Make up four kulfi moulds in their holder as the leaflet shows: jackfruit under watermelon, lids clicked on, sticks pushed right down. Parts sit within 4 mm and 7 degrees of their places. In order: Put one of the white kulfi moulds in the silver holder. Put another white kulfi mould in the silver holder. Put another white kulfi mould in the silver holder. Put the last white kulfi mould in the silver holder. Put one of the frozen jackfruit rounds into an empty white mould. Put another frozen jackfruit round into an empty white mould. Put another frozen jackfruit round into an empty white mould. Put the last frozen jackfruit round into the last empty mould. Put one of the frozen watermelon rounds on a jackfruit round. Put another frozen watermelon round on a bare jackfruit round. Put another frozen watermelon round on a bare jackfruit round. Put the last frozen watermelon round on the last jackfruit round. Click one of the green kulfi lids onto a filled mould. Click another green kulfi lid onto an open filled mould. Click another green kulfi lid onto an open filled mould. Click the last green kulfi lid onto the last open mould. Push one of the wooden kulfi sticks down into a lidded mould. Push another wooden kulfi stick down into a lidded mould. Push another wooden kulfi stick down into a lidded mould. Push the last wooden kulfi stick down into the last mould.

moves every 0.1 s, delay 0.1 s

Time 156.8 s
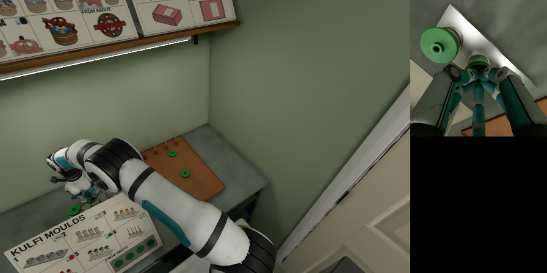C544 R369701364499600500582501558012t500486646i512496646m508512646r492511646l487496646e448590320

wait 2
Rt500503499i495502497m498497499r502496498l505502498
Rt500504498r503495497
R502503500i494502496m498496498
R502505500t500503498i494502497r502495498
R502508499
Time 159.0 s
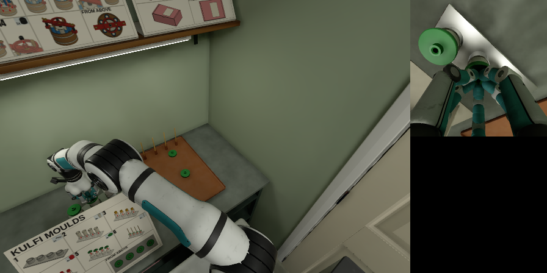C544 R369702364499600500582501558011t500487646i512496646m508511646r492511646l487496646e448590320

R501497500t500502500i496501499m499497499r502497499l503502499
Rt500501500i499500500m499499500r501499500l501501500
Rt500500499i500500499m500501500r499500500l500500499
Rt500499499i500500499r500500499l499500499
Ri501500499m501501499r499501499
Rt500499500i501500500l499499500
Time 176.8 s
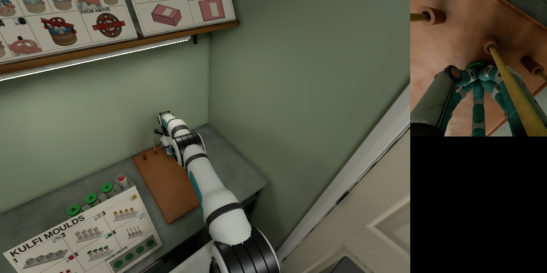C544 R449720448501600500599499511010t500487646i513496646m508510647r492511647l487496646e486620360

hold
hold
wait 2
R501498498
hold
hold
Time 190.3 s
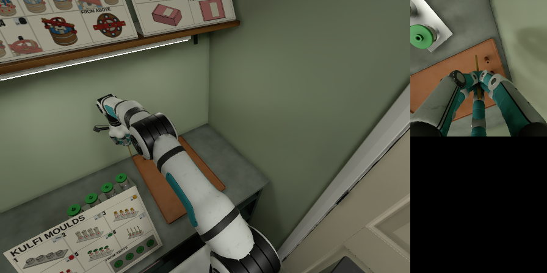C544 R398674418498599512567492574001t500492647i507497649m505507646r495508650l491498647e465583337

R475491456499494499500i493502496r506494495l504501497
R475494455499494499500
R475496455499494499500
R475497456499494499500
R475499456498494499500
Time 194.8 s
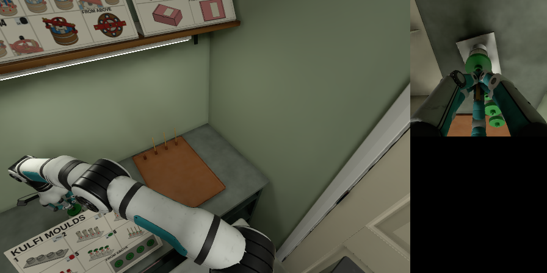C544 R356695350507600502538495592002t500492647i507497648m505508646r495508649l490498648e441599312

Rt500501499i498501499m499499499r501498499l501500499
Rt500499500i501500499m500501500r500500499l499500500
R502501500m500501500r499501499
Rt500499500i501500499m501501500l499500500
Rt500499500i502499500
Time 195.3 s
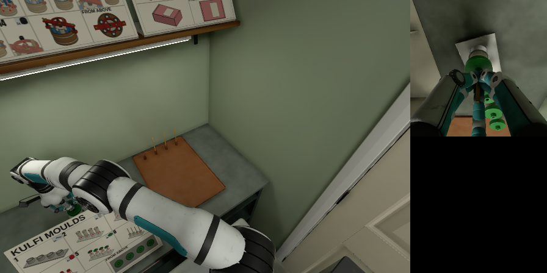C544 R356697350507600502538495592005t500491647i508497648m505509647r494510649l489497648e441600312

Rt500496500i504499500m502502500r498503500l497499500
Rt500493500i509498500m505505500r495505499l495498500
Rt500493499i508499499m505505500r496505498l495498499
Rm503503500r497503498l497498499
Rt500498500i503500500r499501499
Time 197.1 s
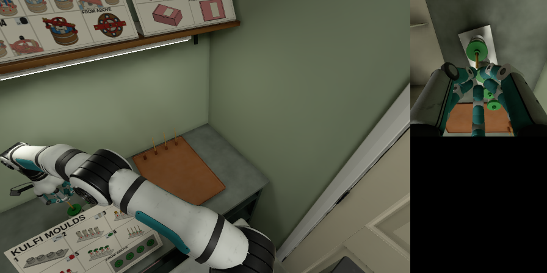C543 R359680354507600503539495592019t500483647i516494647m510514647r490514646l484495647e445589312

R532497542500504503500
R533498544501504503500
R534498544501504503500
R534499543501505502500
R533499543501505502500
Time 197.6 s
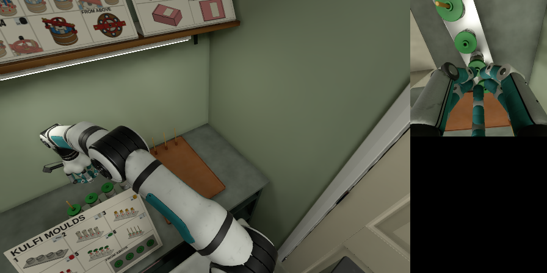C544 R377679378501600503547496588019t500483647i516494647m510514647r490514646l484495647e456580324

R533499544501504503500
R533498544501504503500
R533498544501505502500
R533499544501505502500
R533499544502504503500
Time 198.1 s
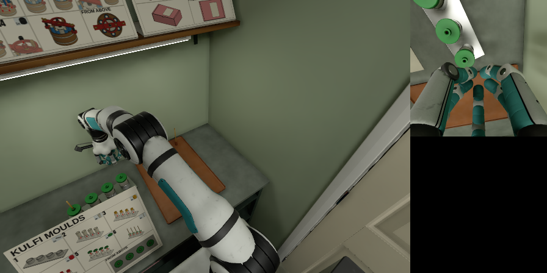C544 R394679403497600505555498584019t500483647i516494647m510514647r490514646l484495647e465580335

R534499543502504503500
R534501543501504502500
R533503543501504502500
R532505544501504503500
R533506543501504503500
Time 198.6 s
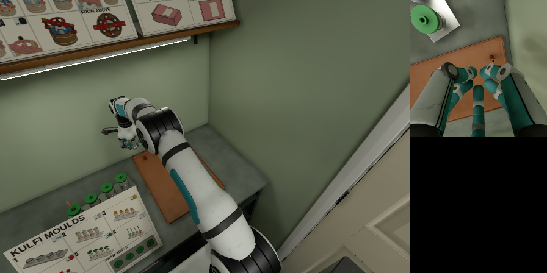C544 R411680427493600507561499579019t500483647i516494647m510514647r490514646l484495647e474586345

R532507541501504502500
R528507537501504502500
R521505527501503502500
R514502516501502501500
R506500506
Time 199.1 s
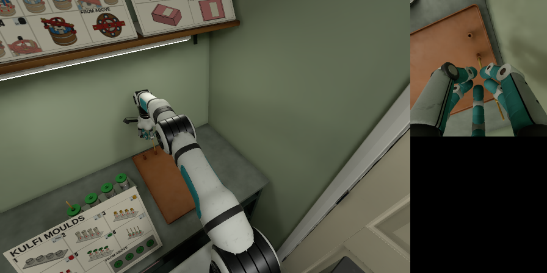C544 R425684446489599508566501575019t500483647i516494647m510514647r490514646l484495647e479598354

hold
R501499499
hold
hold
R501503500
R500508500
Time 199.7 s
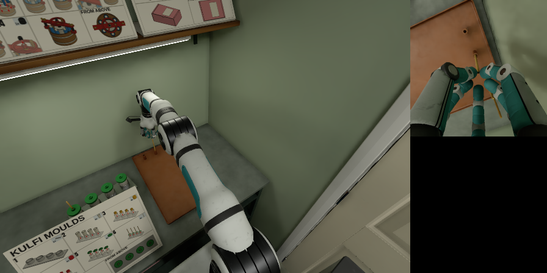C544 R425684447490599509566500575019t500483647i516494647m510514647r490514646l484495647e480599354

R499515500
R499519500
R500521500
R501519500
R501515500
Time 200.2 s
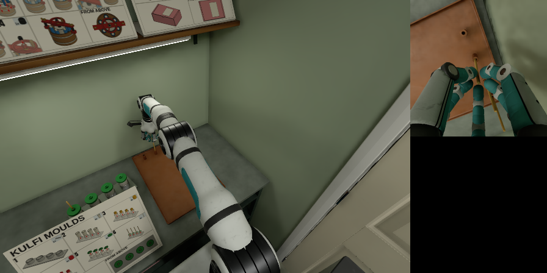C544 R425694448490599509566500575019t500483647i516494647m510514647r490514646l484495647e479607355

R501511499
hold
hold
R502499499
Rt500502500i498501500m499499500r501499500l502501500
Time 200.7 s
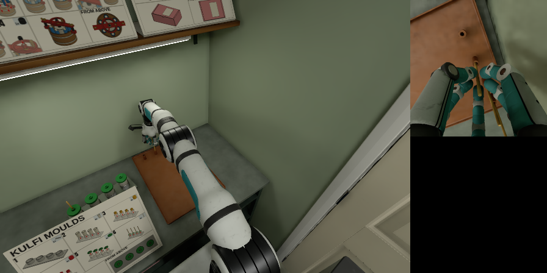C544 R425698448490599509566500575019t500483647i516494647m510514647r490514646l484495647e478609356

Rt500505500i495502500m497496500r503496500l505502500
Rt500505500i495502500
Rt500505500i494502500m497496500r503496500l505502500
Rt500505500i494502500m497495500r503496500l506502500
Rt500505500i494502500m497495500r503496500l506502500
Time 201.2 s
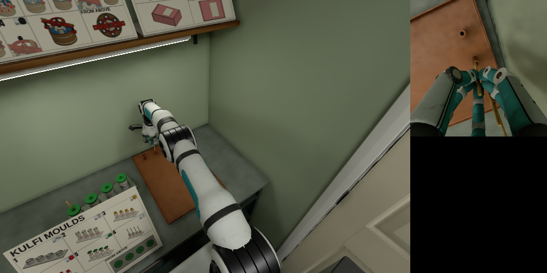C544 R425698448490599509566500575008t500488647i511497648m507510647r492510647l489497648e478609356

Rt500506499i492503501m496494500r504495499l508502501
Rt500507499i492502500m495493501r505493501l508502500
R501498499t500506497i490503496m495492497r505493498l509503496
R501492499t500508496i488503495m494492493r506492494l512503495
R501484498t500507496i488504494m494492491r506492492l512504494
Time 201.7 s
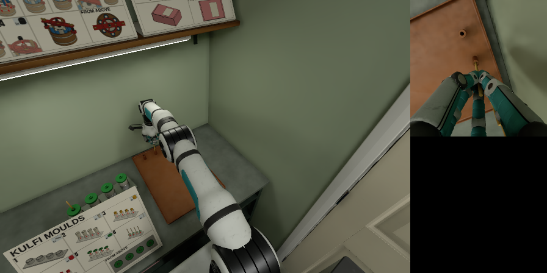C544 R425697448490599509566500575001t500492648i508498651m505507650r495507650l492498650e479608355

R501475498m494493493r505493493
R502469498
R502472499t500505497m495492495
R502480499
R501490499
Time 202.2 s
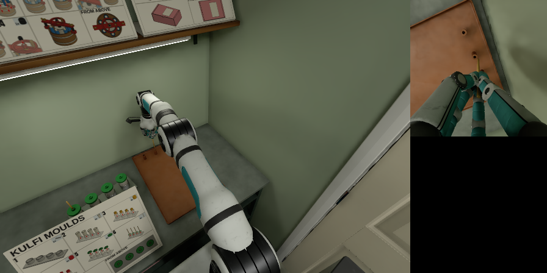C544 R425685448490599509566500575002t500493647i506499650m504508648r494508648l491499651e479601355

Ri490504495m497491495r505492495l513503493
Rm495491494
hold
hold
hold
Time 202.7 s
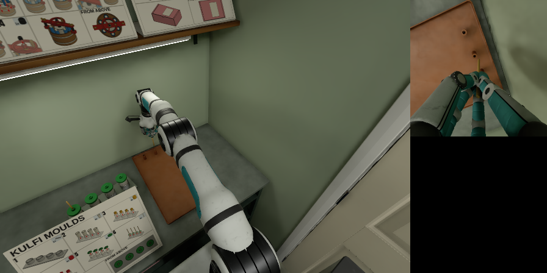C544 R425684448490599509566500575002t500493647i506499650m504508648r493508648l491499651e479600354

Rr505493496
R501499498
hold
Rm494492495l514503493
hold
hold
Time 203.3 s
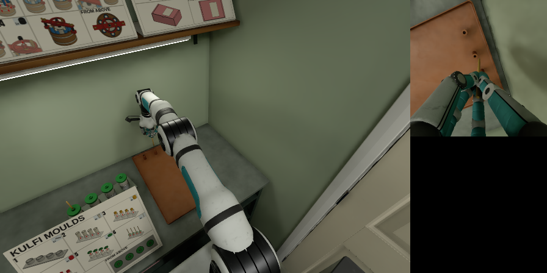C544 R425684447490599509566500575002t500493647i506500650m504508648r493508649l491498651e479600354

R498496494
R494492488500499500500
R488486479499499500500t499504498i491502496m493492494r506494496
R482482471499498499500
R478479465499498499500
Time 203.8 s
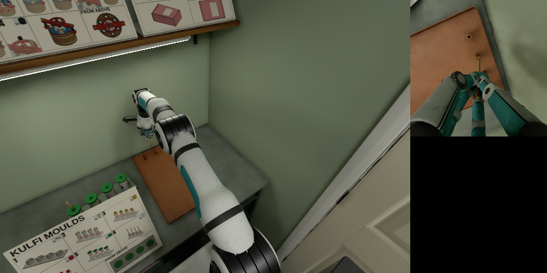C544 R420680441490599508565501576002t500493647i506499650m503508648r493508649l491498651e477590350

R476480461498498499500
R475484459498497499500
R473488458498497499500
R473491458498498499500
R473494458498498499500
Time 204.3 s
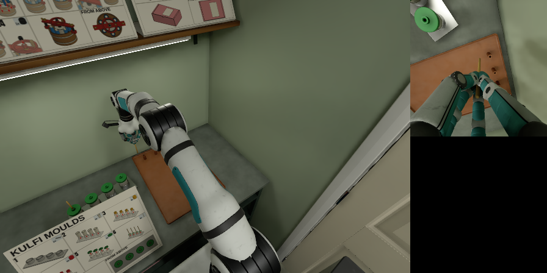C544 R406671420491600505562501579002t500493647i507499650m503508648r494508649l491498651e471577339

R473497458498497499500
R473498457498497499500
R473498457498498499500
R473498458498498500500
R473499458498497500500
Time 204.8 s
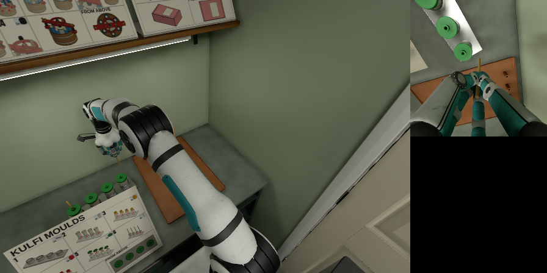C544 R392670399494600502559502581002t500493647i507499650m503508648r494508649l491498651e466574331

R474501458498497499500
R474501458498497499500
R473501458498498499500
R475502460498498499500
R478502465498498500500
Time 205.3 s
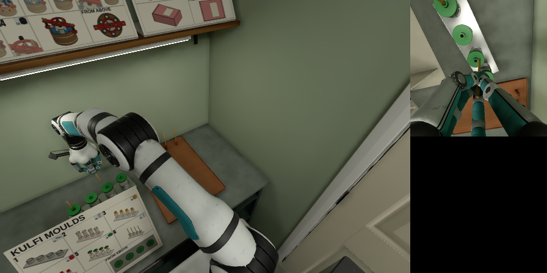C544 R375671373496600498554504584002t500493647i507499650m503508648r494508649l491498651e457574320

R485501475
R492500485499499500500
R497499493
hold
hold
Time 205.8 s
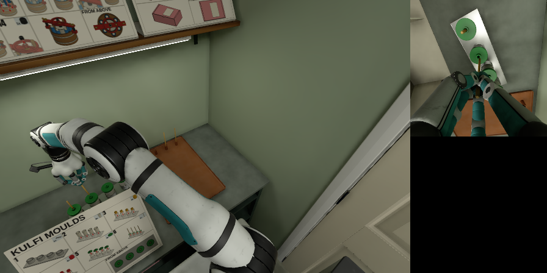C544 R368672364496600497553505585002t500493647i507499650m503508648r494508649l491498651e455576317

hold
hold
hold
R502499500
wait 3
R502502500
R503505500499500499500
R503507500
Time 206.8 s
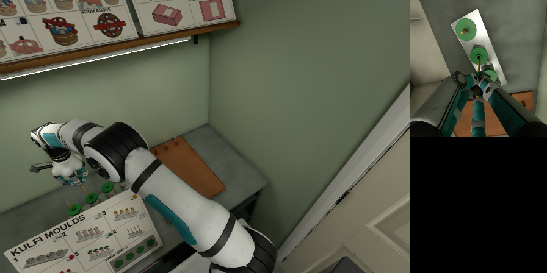C544 R369673364496600496553505585002t500493647i507499650m503508648r494508649l491498651e455576318

R501506500t499504498m494491494l514505493
R501502499500500500500
hold
hold
R502499500
R502500500t499504497i490501495m493492494r505493495l514504492
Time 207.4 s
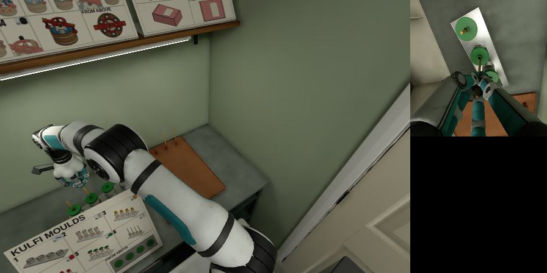C544 R369675364497600496553505585002t500492647i507499650m504508648r494508649l491499651e454577318

R502505500
R501511500
R501520500
R501526499
R502528499
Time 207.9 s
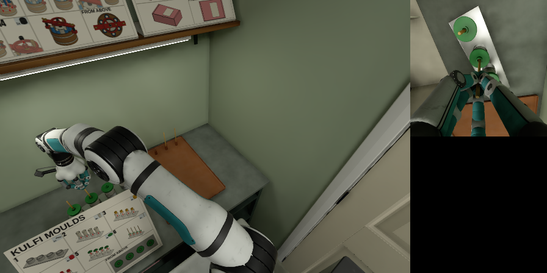C544 R369682364497600495553505585001t500492647i507498650m504508648r494508648l492498651e452581319

R502526500
R502520500
R501513500
R501509499t499505498i489503495r505494496l514504493
R501507499t499504499i492502496m495494496r504496497l510503495
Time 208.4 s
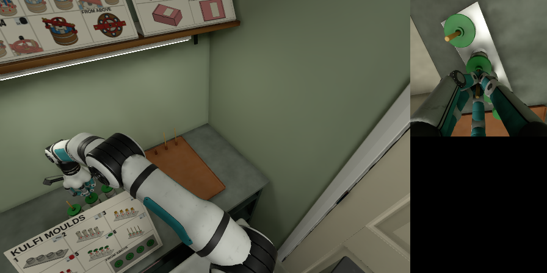C544 R369694364498600495553505585001t500492647i507498651m504508648r494508648l492498651e450587320

Rt500501499i497501498m498498498r501499499l504501498
R502500500t500500499i501500500m500501500r500501500l500500499
Rt500499500i502499499m501500500l499500498
Rt500499500i506497501m501500500r500500499l499499498
Rt500499499i503498498m501501499r500500499
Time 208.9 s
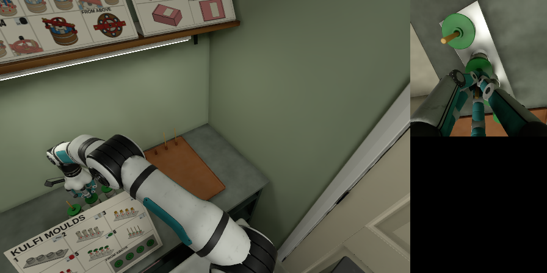C544 R369696364497600496553505585005t500491647i508499651m505509648r493509648l489498650e450587320

Rt500497500i503498498m502503500r498502500l497499499
Rt500494499i507497497m504505499r496505499l494498498
Rt500493499i507496498m505505499r496505499l494498498
Rt500496500i505497499r498503500
Rt500498500m502502500r499502500l498499500
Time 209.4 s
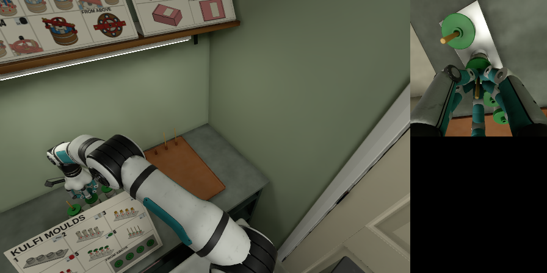C544 R369696364497600496553505585016t500484646i515496647m509513646r490513647l484496647e450587320

Rm501500500l500499500
hold
Ri499500500
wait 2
R501492500r501500500
R502483500
R502473500
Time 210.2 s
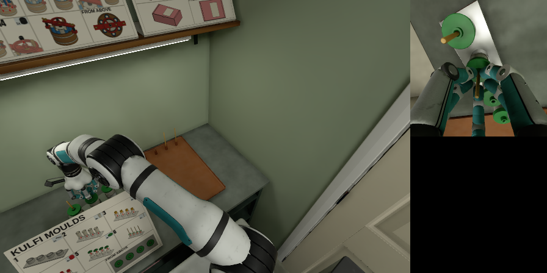C544 R369694364497600496553505585019t500483646i516495647m510514646r490514647l484494647e451585320

R504468502
R512471513
R520479525501501500500
R528486536501502500500
R532490541502502500500
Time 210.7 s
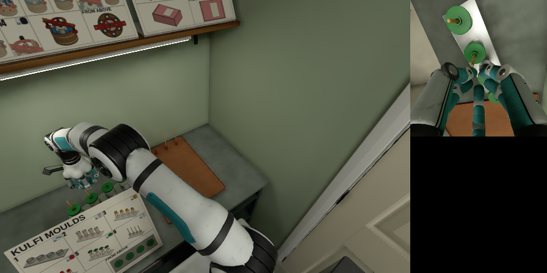C544 R375681371497600497553505584018t500483646i516495647m510514646r490514647l484494647e457578323

R534493543502502501500
R534496542502502501500
R534498543502503500500
R534499543502503500500
R534499543503502501500
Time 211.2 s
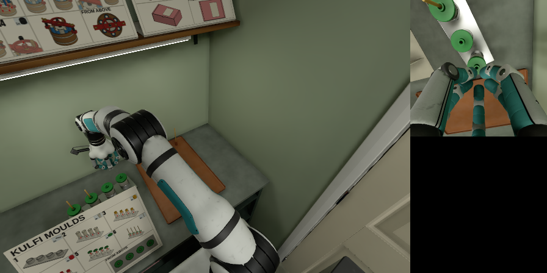C544 R391679393496600500557503582018t500483646i516495647m510514646r490514647l484494647e463576330

R534498543503502501500
R534499543502503501500
R535500543502503501500
R535500543503502500500
R534499543503502500500
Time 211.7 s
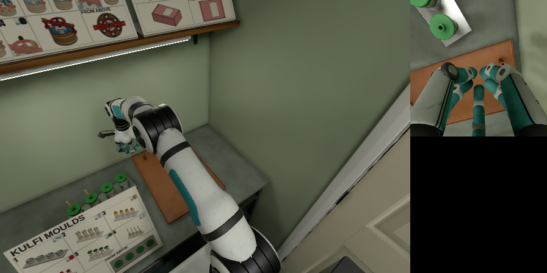C544 R410679419494600504561500579018t500483646i516495647m510514646r490514647l484494647e473580342

R534501542503502501500
R534504543503503501500
R534506543
R533507542502502500500
R532508540503502501500
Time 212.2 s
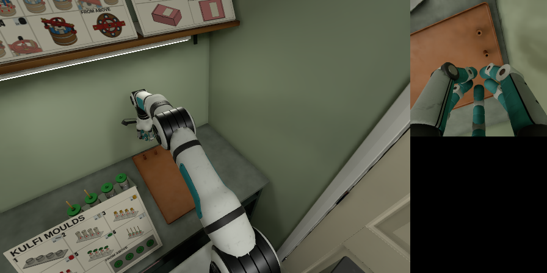C544 R426681441494599508564498577018t500483646i516495647m510514646r490514647l484494647e479589351

R529508536503502501500
R522506525
R513504515501501500500
R506501507501501500500
hold
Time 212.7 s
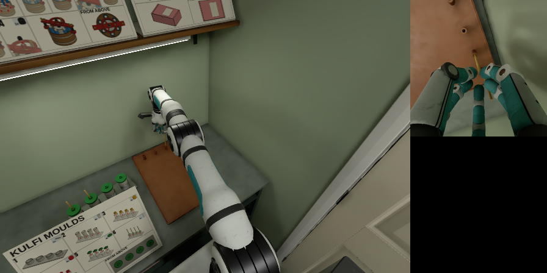C544 R439685458493599511566496575018t500483646i516495647m510514646r490514647l484494647e485608359

hold
hold
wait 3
R500499498
hold
hold
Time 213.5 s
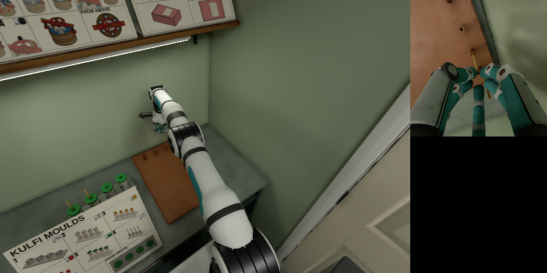C544 R439685458493599511567496575018t500483646i516495647m510514646r490514647l484494647e485608359

hold
R501505498
R500513498
R499521498
R499524499
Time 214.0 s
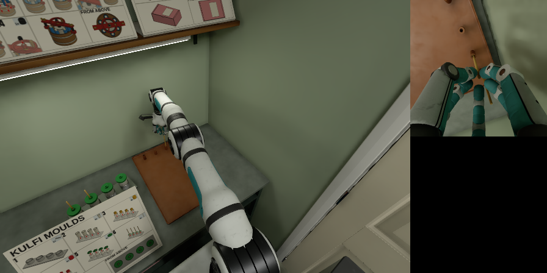C544 R439690458493599511567496575018t500483646i516495647m510514646r490514647l484494647e484612359

R500521499501500501500
R501516498
R502507498
hold
R501499499
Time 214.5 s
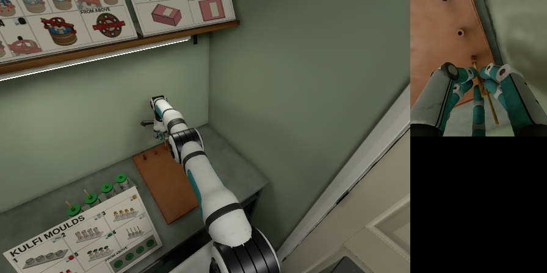C544 R438698458493599512567496575018t500483646i516495647m510514646r490514647l484494647e484615359

Rt500501500i497501499m499499500r501498500l502501499
Rt500505500i494502500m497496500r503495500l506502500
Rl505502500
Rt500505500i495502500m497496500r503495500l505502500
Rt500505500i494502499m497496500r503495499l506502499
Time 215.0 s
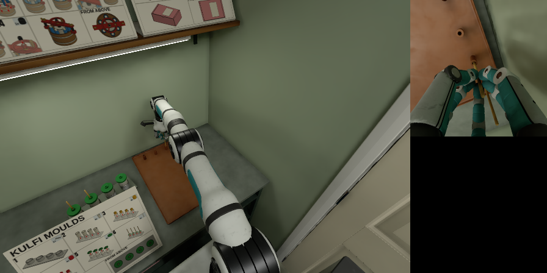C544 R438698458493599512567496575010t500487647i511496647m508511647r493510647l488496647e484615359

Rt500505500i492502502m497495500r504495500l506502500
Rt500506499i492502501m496495499r505493501l508502501
Rt500507499m495493501l508503501
R501497498t500506497i489504495m495493497r505493495l509503495
R501492499t500506497i487505494m494492493r507492492l510503492
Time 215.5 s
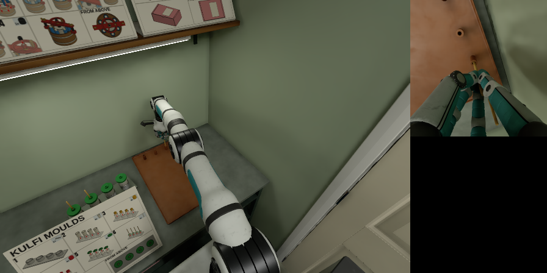C544 R438698458493599512567496575002t500492648i508497651m506508651r494507651l492498651e484615359

R501485499t500505496r506492492
R501475498i488504494r505493494l509502494
R502469498t500503498i490503496m496494496r504494496l507501496
R502472498r505494495
R501481498l507502495
